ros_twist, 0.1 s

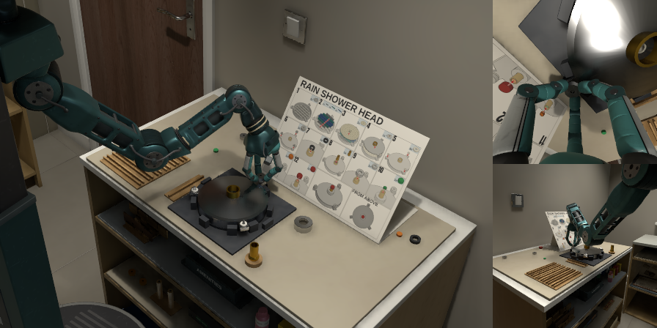R 480 -354 72, 0 1 -100, -23 97 1, 17, tips 0 -20 151, 12 7 151, -14 8 151. Base. Camera -702 -1066 1171, 67 43 -61, 56 -83 3

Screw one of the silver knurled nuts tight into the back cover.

twist: {linear: {x: 0.004, y: 0.000, z: 0.003}, angular: {x: -0.03, y: -0.02, z: -1.28}}
gripper: {position: 0.025}
thumb: {thumb_x: 0.000, thumb_y: 0.025, thumb_z: -0.021}
index: {index_x: -0.015, index_y: -0.008, index_z: -0.022}
middle: {middle_x: 0.015, middle_y: -0.011, middle_z: -0.023}
cmd_vel: {linear: {x: 0.000, y: 0.000}, angular: {z: 0.00}}
